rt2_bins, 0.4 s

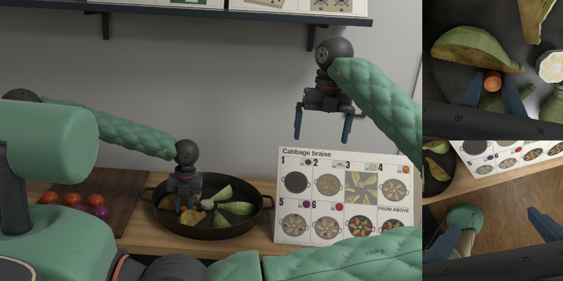R 529 -547 379, 0 0 -100, 0 -100 0, 110. L 697 -173 22, 0 0 -100, 1 -100 0, 32. Camera -409 -330 705, 93 6 -36, 9 -99 5

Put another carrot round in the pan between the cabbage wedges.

0 128 128 128 128 128 128 0 117 148 170 128 128 123 182
